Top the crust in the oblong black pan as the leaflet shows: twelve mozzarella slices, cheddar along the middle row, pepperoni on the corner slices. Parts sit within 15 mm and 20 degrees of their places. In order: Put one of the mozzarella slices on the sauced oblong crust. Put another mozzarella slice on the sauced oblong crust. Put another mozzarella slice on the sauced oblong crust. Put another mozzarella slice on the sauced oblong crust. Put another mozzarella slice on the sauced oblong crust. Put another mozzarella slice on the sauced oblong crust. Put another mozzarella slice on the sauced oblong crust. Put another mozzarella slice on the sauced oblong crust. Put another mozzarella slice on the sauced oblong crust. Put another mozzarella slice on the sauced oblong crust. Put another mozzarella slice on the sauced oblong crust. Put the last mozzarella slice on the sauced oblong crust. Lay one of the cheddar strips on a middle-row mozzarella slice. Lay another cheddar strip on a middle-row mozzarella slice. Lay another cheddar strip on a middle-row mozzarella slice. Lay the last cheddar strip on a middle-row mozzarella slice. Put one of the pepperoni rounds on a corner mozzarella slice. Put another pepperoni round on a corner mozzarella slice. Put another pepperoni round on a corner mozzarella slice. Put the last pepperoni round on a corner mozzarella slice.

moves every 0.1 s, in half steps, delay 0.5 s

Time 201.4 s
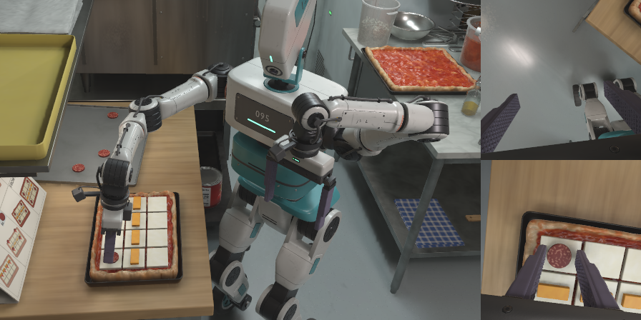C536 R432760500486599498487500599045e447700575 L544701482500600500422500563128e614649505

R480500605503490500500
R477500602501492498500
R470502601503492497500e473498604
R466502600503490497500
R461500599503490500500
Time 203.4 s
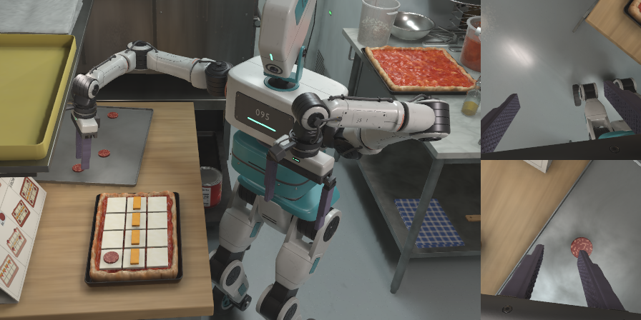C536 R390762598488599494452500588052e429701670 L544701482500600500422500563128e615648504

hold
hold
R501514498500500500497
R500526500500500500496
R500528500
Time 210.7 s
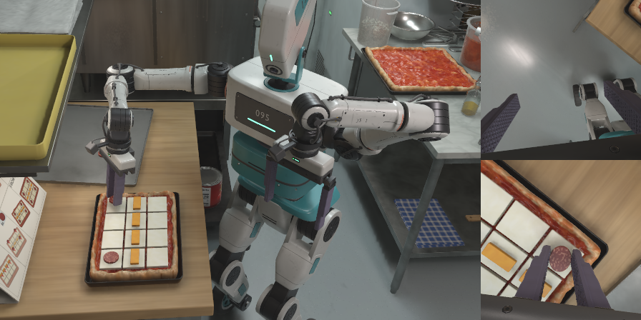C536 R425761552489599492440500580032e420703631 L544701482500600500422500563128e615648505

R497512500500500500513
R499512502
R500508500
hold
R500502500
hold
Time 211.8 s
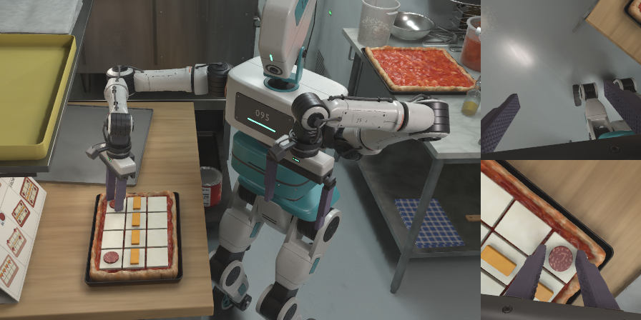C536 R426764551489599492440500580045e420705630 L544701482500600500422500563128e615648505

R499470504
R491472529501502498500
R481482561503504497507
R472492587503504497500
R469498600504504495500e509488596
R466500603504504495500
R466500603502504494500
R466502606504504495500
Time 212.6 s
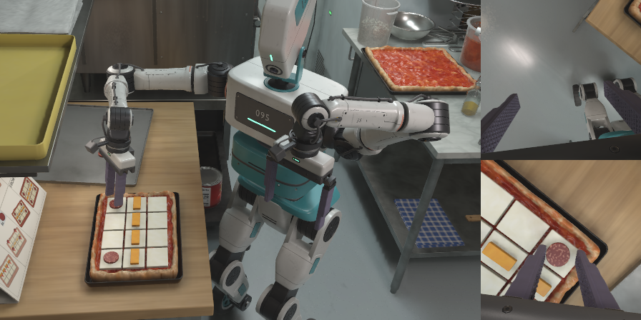C536 R425759554489599492440500580045e420703633 L544701482500600500422500563128e615648505

R467506604504504495500
R469516603505504494500
R467524601505506494500
R466526603504506495500
R469522600504504495500
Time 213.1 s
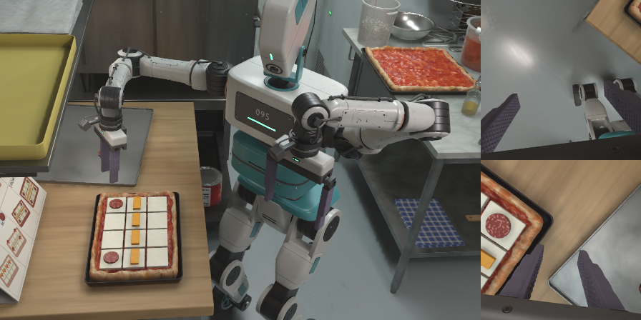C536 R416758580493600495443500582052e424701659 L544701482500600500422500563128e615648505

R473516585504504495500e534494543
R478512565e526500531
R486510543503502500500
R492508525
R496506510
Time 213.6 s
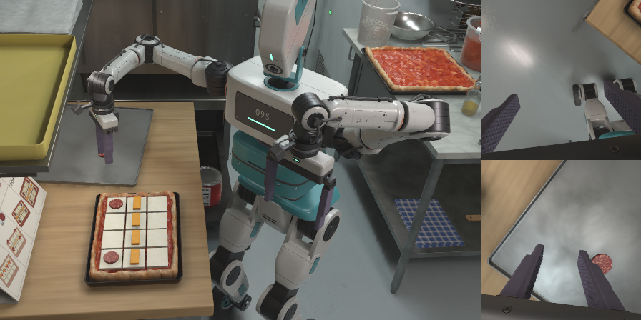C536 R407763609498600498447501585052e435698681 L544701482500600500422500563128e615648505

hold
hold
R500514500500500500497
R500528500500500500496
R499528502
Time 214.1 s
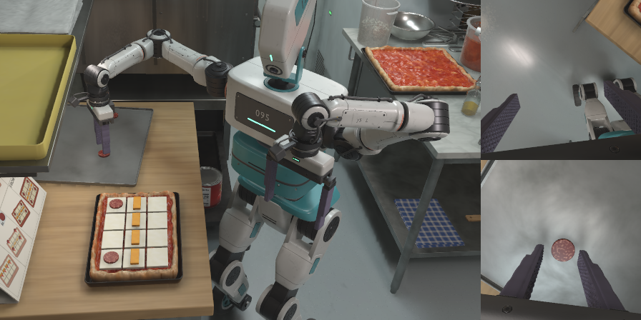C536 R402766625500600500449500586052e442697689 L544701482500600500422500563128e615648505

R499522502500500500497
R500514500
R501508498500500500497
hold
R500500500500500500497
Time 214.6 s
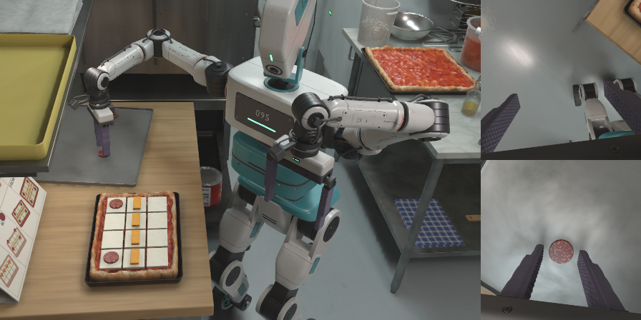C536 R402770625500600500449500586048e442697689 L544701482500600500422500563128e615648505

hold
R500500500500500500497
hold
R500500500
hold
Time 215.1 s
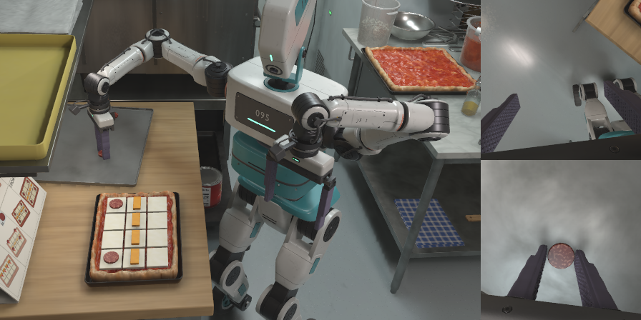C536 R402773625500600500449500586042e442697688 L544701482500600500422500563128e615648505

R500500500500500500497
R500500500500500500496
R500500500500500500509
R500500500500500500497
R500500500500500500496
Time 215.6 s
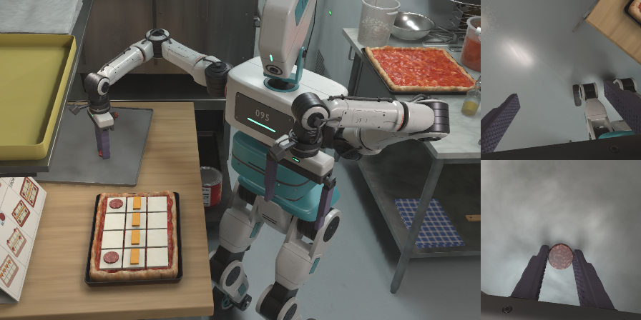C536 R402773625500600500449500586037e442697688 L544701482500600500422500563128e615648505

R500500500500500500509
hold
hold
R500500500500500500509
hold
hold
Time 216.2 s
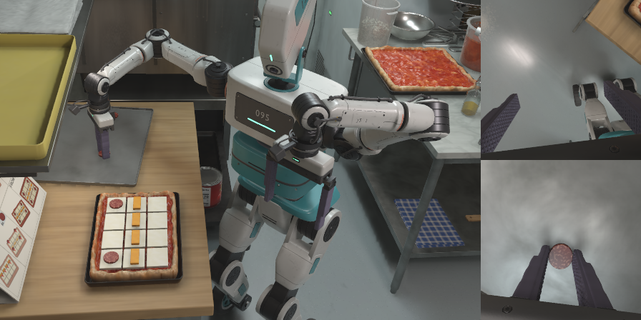C536 R402773625500600500449500586035e442697688 L544701482500600500422500563128e615648505

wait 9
R500484500
R501468496
R510462479
R523464459
R534472434500498500500
R541480416
R544482411501498498500
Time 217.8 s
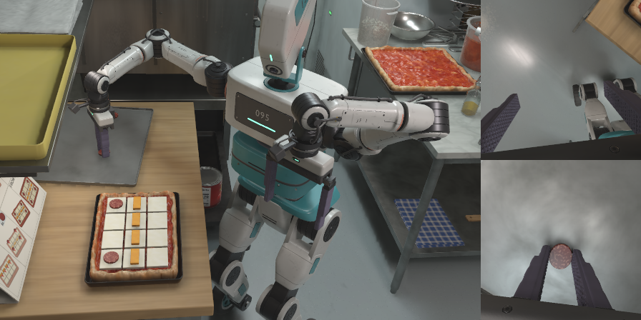C536 R402771625500600500449500586034e442697688 L544701482500600500422500563128e615648505

R544478411
R545478412498498499500
R545480412498496499500e462504427
R546488410e463498420
R546496408
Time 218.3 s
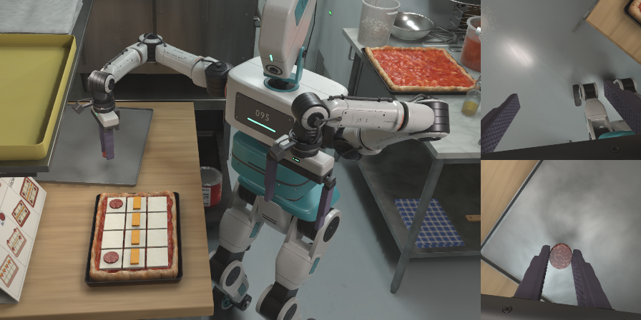C536 R410763609500600500448499585034e436698682 L544701482500600500422500563128e615648505

R545500409499498502500
R545500409497496500500
R546502410498496499500
R545502409
R546500408499498502500
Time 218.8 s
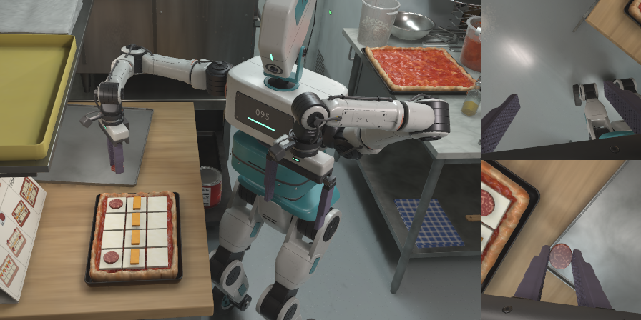C536 R422758585500600501446499584034e425700661 L544702482500600500422500563128e615648505

R546500408
R546500410497498500500e514492408
R545500409498496499500e521494409
R545498409e529500406
R546500408497498500500e535496408
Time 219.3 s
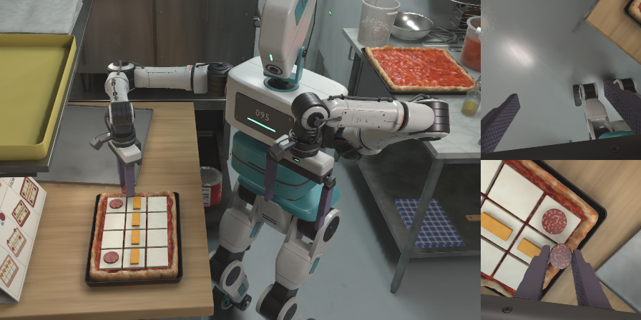C536 R435758559500600501444499583034e420702634 L544701482500600500422500563128e615648505

R546502408497498500500
R545500409
R545500409497496500500
R545502412
R536508425499498502500
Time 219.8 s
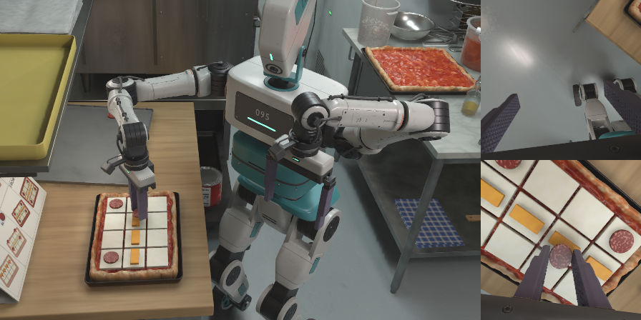C536 R448758534501600501442499582034e425702607 L544701482500600500422500563128e615648505

R526512443
R516514463
R507514482497498500500
R502510494
hold
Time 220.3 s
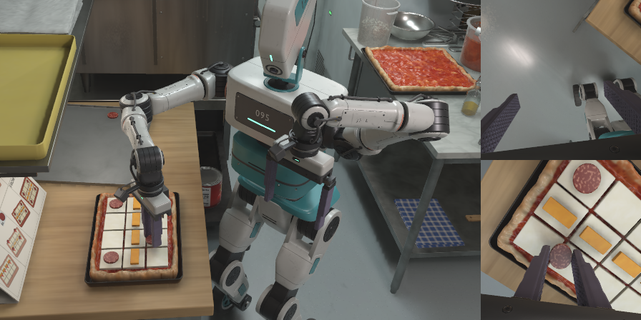C536 R460759509501600501440500580034e439701583 L544701482500600500422500563128e614648505

hold
hold
R500506500
R500512500500500500512
R498512499
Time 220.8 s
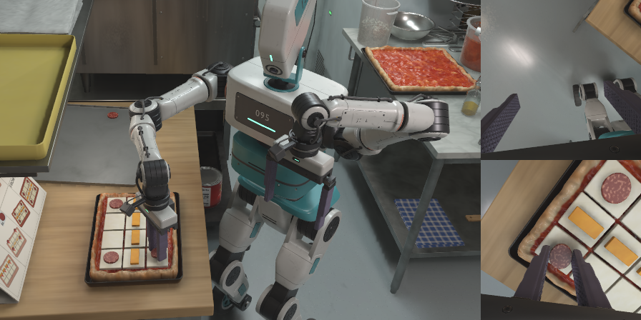C536 R463762502500600500440500580034e447702575 L544701482500600500422500563128e615648505

R498508499
R500504500
hold
hold
hold
hold
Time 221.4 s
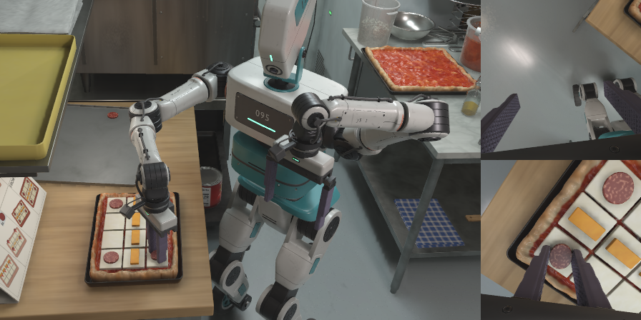C536 R463764502500600500440500580034e447703575 L544701482500600500422500563128e615648505

hold
hold
hold
R500484500
R499470504e496476502
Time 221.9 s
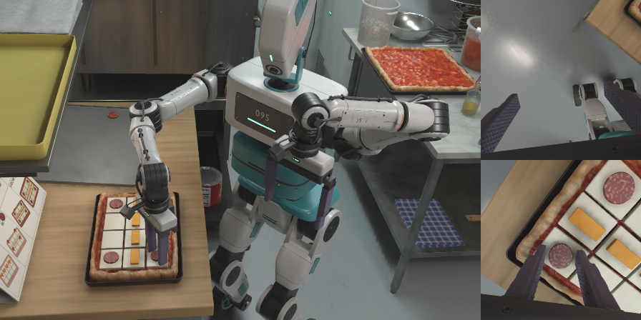C536 R463764502500600500440500580046e447703575 L544701482500600500422500563128e615648505

R491470529e473484524
R480480557500502500507e451496547
R469492582e435500571
R464496596e435506581
R463498603501502498500e439508588
R465502604
R465502604503502500500
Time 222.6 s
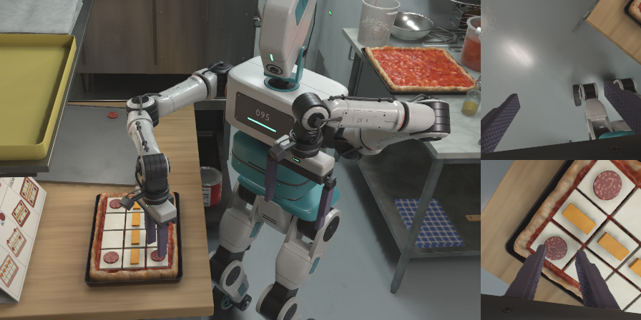C536 R462759507500600500440500580046e444700578 L545701482500600500422500563128e615648505

R463500603503502500500
R463500603
R465502604501502498500
R463500603
R463500603503502500500
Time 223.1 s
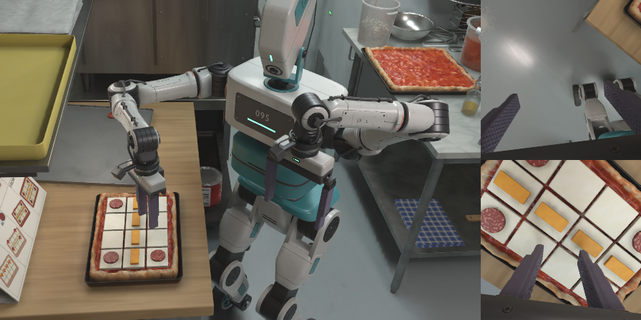C536 R452758533500600499441501581053e427702601 L544701482500600500422500563128e615649505

R463500603e503490606
R463500603503502500500e512486611
R463500603
R463502603501502498500
R464508602
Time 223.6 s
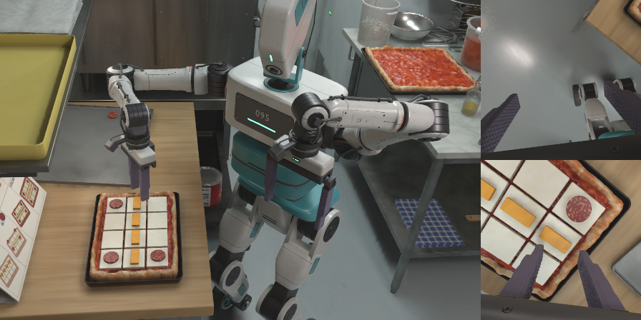C536 R442758561500600499442501582053e420703630 L544701482500600500422500563128e615648505

R464514602503502500500
R464520599
R464524599503502500500
R464520599
R463512600500502500500
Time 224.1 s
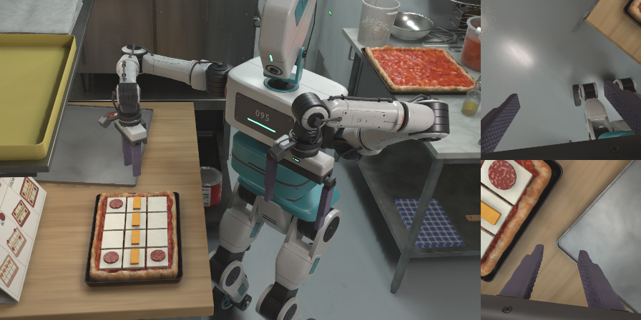C536 R432758590500600499444501583053e425701662 L544701482500600500422500563128e615648505

R463506603500504500500
R464502602e569490555
R463500600502502501500
R463500600
R464500602
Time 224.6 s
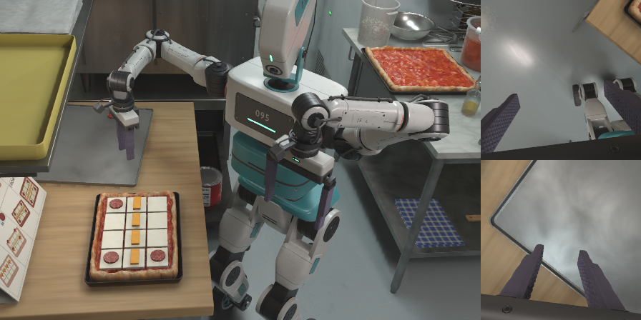C536 R423764617500600500445500583053e441697688 L544701482500600500422500563128e615648505

R464500602502502501500
R463500603e538500517
R463500603502502501500e531504514
R463500600e518502507
R464502599502502501500
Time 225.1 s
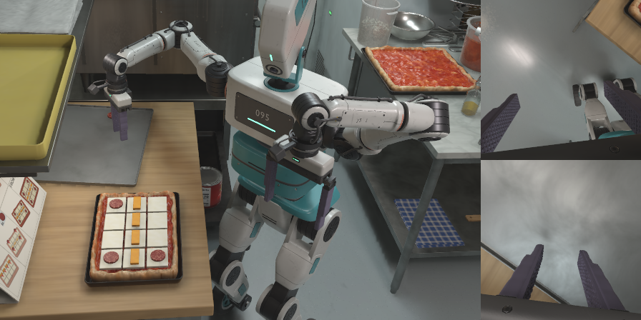C536 R413764646500600499447501585053e460693702 L544701482500600500422500563128e615648505

R470506583
R476508564502502501500
R484510542
R492510522
R495506509
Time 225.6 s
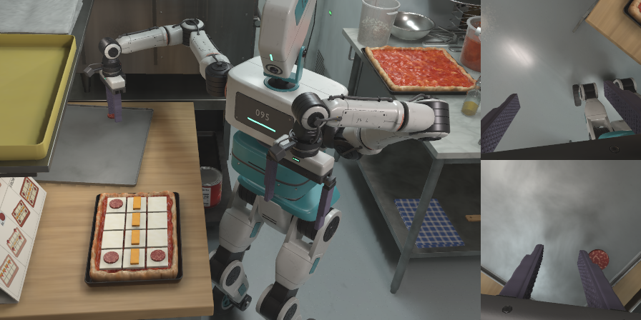C536 R403764674500600499448501585053e470693706 L544701482500600500422500563128e615648505

hold
R500500500
hold
R500502500501500498497
R498514499501500498496
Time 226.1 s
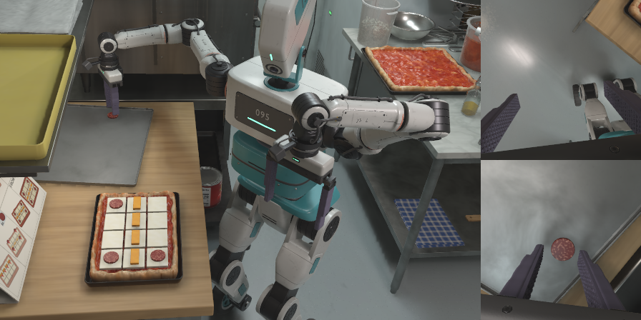C536 R398767687500600499449500586053e471693707 L544701482500600500422500563128e615648505

R498526499
R497526500500500500497
R497520500
R500514500500500500497
R500508500
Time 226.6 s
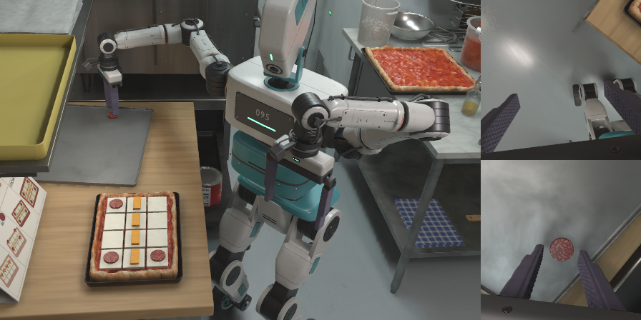C536 R398767687500600500449500586052e470693707 L544701482500600500422500563128e615648505

R500504500499500502497
hold
R500500500500500500497
hold
hold
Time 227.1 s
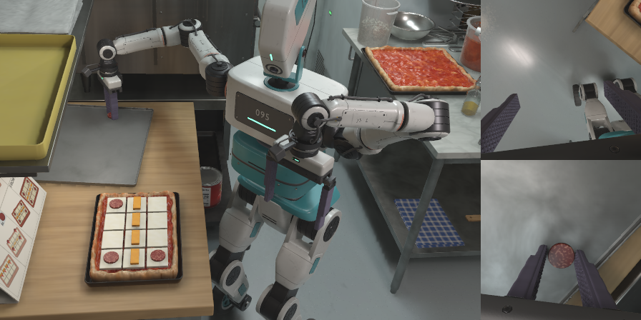C536 R398773687501600500449500586043e469693706 L544701482500600500422500563128e615648505

hold
R500500500500500500497
R500500500500500500496
hold
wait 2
R500484500
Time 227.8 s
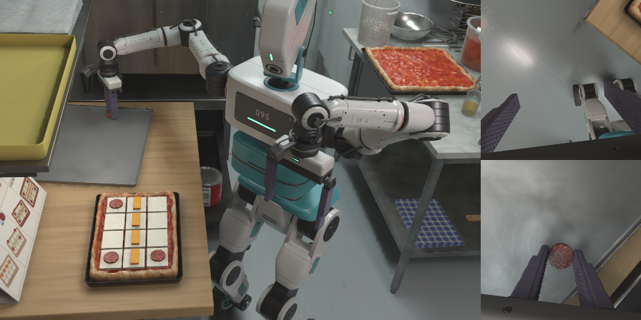C536 R397773687500600500449500586038e469694706 L544701482500600500422500563128e615648505

R503468497
R511462478e510500504
R521464455
R532476430500498500500
R542490412
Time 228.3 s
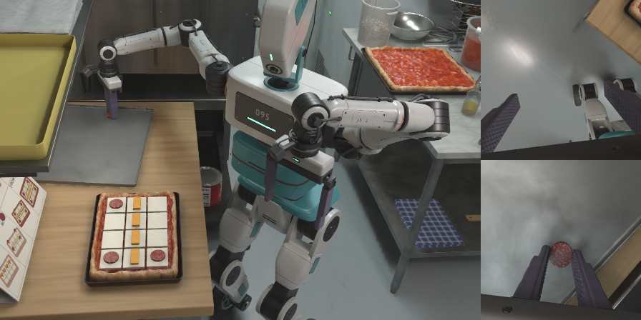C536 R397773687500600500449500586034e469694706 L544701482500600500422500563128e615648505

R544496403500498500500
R546500402e484504494
R546502402498496499500e472510489
R543500402
R543500402498498499500
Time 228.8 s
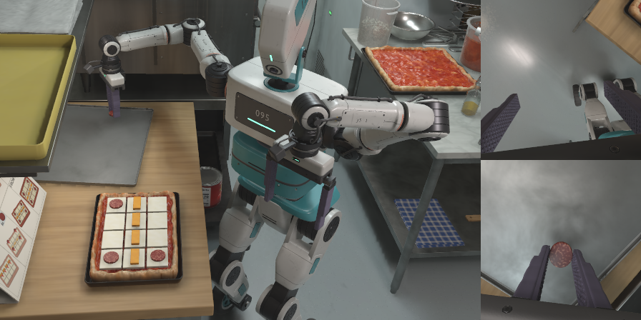C536 R403764675500600500448500586034e471693707 L544701482500600500422500563128e615648505

R546500402498498499500
R544500403
R544500403498496499500e438514462
R544500403e430522449
R544498403498498499500
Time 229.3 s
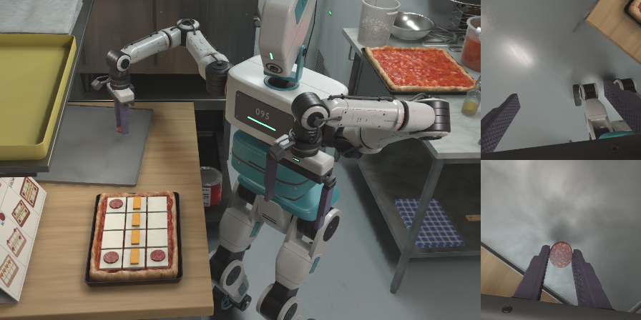C536 R415764648499600501447499585034e466693705 L544701482500600500422500563128e615647504

R544488403498498499500
R543482405
R543478405498498499500
R543476405498496499500
R543482405
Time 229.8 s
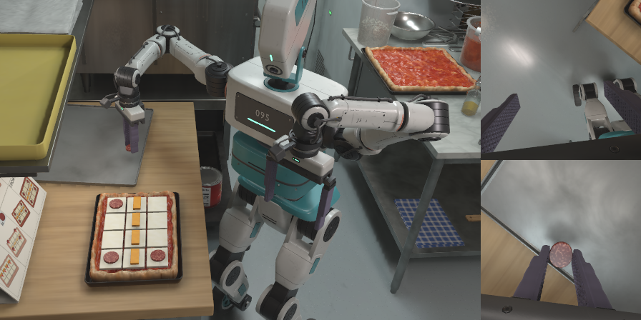C536 R427764621499600501444499583034e449696695 L544701482500600500422500563128e615648505

R543492405498498499500
R544498403e464506386
R544500403500498500500
R544502403500496500500
R543504405
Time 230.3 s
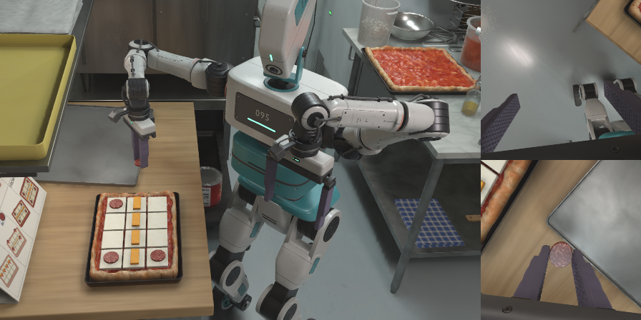C536 R439759595500600501442499582034e429700671 L544701482500600500422500563128e615648505

R537508421497498500500
R529512440497498500500
R517514462
R509514481
R504510493
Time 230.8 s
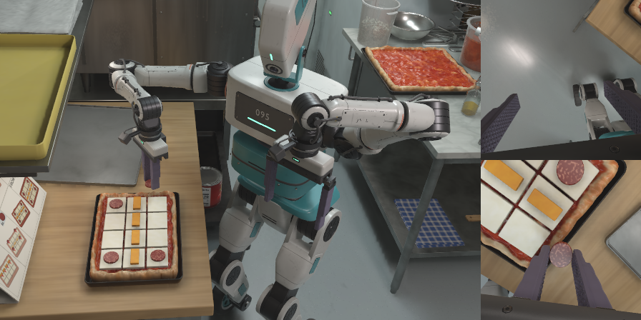C536 R452758568500600501441499581034e420703638 L544701482500600500422500563128e615648505

hold
hold
hold
R499506502
R499512502500498500511
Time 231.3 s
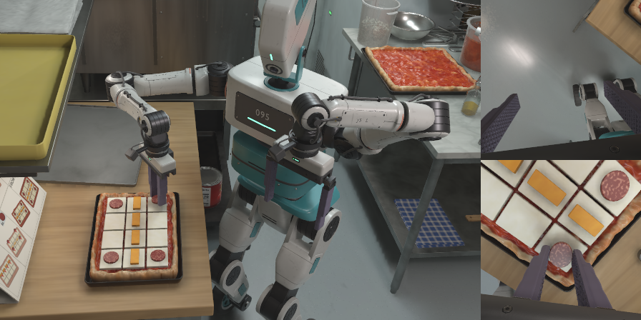C536 R457762556500600501440499580034e421705621 L544701482500600500422500563128e615648505

R500512500
R500508500
hold
hold
hold
hold
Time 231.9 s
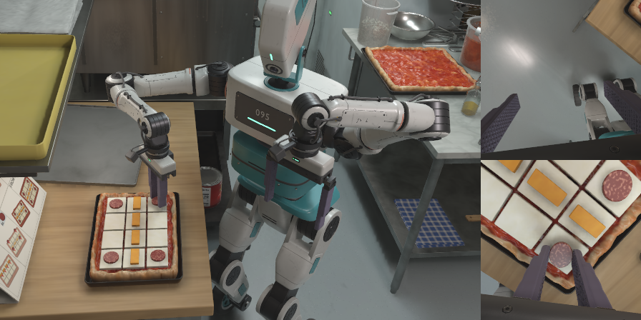C536 R457763556500600500440500580034e421706621 L544701482500600500422500563128e615648505

hold
R500482500e498486499
R499466502500500500540e498478499
R490458515500500500540
R481458531500502500540
R472458547500500500540
R466458558500500500540
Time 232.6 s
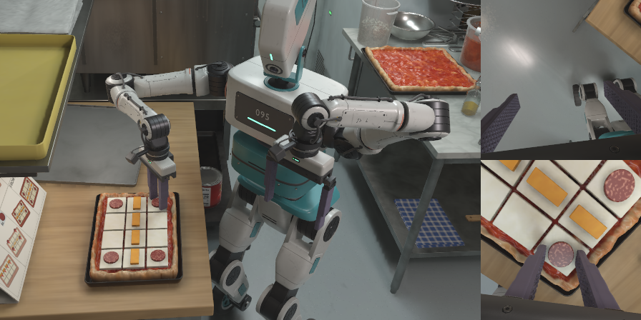C536 R457764556500600500439500580045e421706621 L544701482500600500422500563128e615648505

R461462566501500498540
R457464574501500498540
R453466578500500500522
R450470584
R452476583503500500500
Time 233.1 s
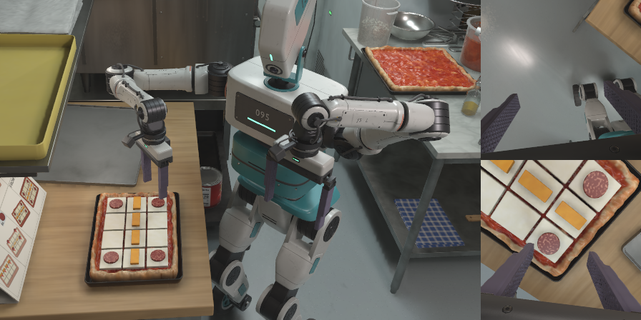C536 R453753562500600500440500580085e420701628 L544701482500600500422500563128e615648505

R454482577
R459486568
R463490561
R471492549
R478494537
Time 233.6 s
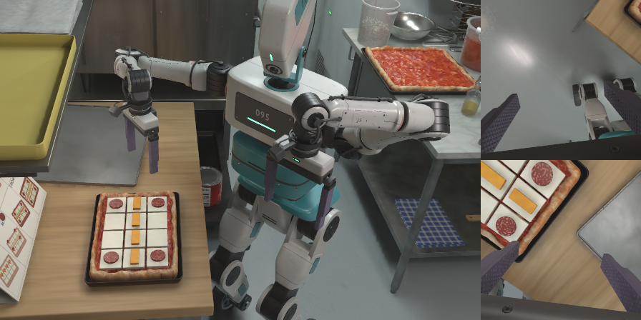C536 R441743583500600499440501580125e422698653 L544701482500600500422500563128e615648505

R487498521
hold
hold
R500500500
hold
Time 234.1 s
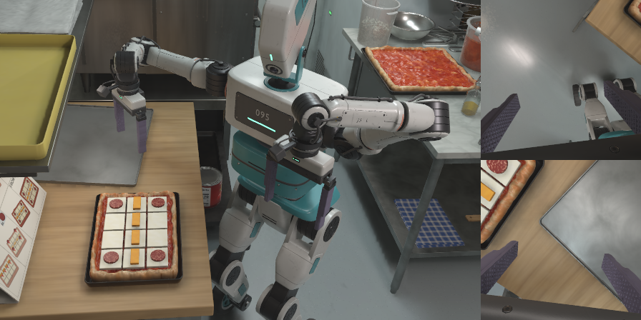C536 R431740601501600500439501580128e430697672 L544701482500600500422500563128e615648505

hold
hold
hold
hold
hold
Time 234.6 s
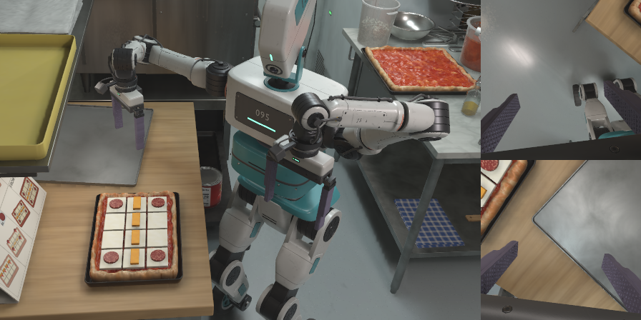C536 R429739604500600500440500580128e431697674 L544701482500600500422500563128e615648505

hold
hold
hold
hold
hold
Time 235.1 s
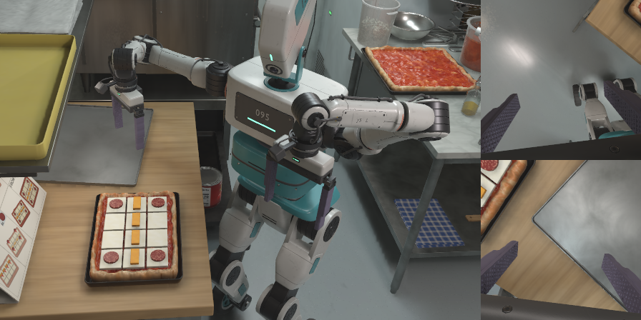C536 R429739604500600500440500580128e431697674 L544701482500600500422500563128e615648505

hold
hold
hold
hold
hold
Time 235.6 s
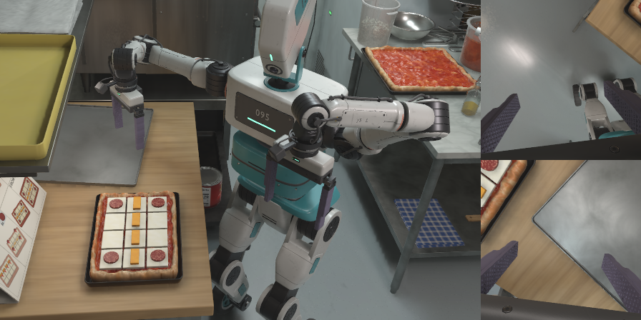C536 R429739604500600500440500580128e431697674 L544701482500600500422500563128e615648505

done
